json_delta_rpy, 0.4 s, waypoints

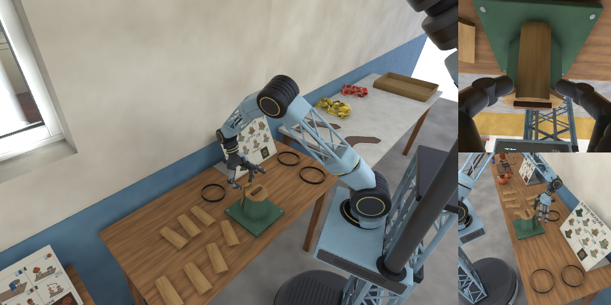R 594 -64 155, -49 15 -86, -28 -96 -1, 55, tips 0 -40 163, 30 124 157, 0 38 166, -30 124 157. Base. Camera 166 912 1130, 38 -71 -59, -88 -48 2

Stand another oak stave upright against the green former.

{"arm": {"position": {"x": 16.3, "y": 10.3, "z": 7.3}, "rotation": {"roll": -0.6, "pitch": -1.5, "yaw": 10.9}, "grip": 0.29, "thumb": {"thumb_x": 0.0, "thumb_y": 4.4, "thumb_z": -1.6}, "index": {"index_x": 0.0, "index_y": -7.3, "index_z": 6.5}, "middle": {"middle_x": 0.0, "middle_y": -8.5, "middle_z": -2.4}, "ring": {"ring_x": 0.0, "ring_y": -6.3, "ring_z": 5.5}}}
